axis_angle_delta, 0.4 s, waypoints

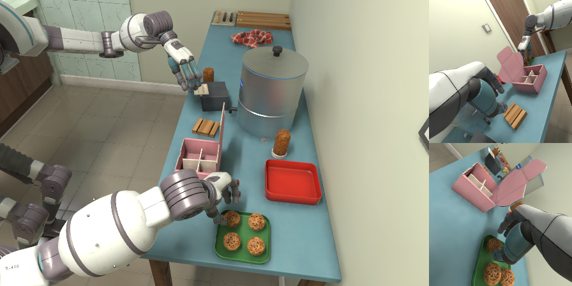R 921 -210 72, 36 0 -93, 23 97 9, 48, tips 21 24 153, 30 92 154, 6 92 155. L 740 226 179, 29 -25 -93, -70 61 -38, 26, tips 21 -35 153, 30 -81 154, 6 -81 154. Base. Camera 915 -686 759, -6 73 -68, 99 11 4

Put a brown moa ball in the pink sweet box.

right position: 0.8 -0.2 -3.6; rotation: -0.06 -1.00 -0.02 2.3; gripper: 4.8; thumb: 0.0 -0.1 0.0; index: 0.0 0.0 0.0; middle: 0.0 0.0 0.0
left position: 0.0 0.0 0.0; thumb: 0.0 0.0 0.0; index: 0.0 0.0 0.0; middle: 0.0 0.0 0.0
base: 0.0 0.0 0.0
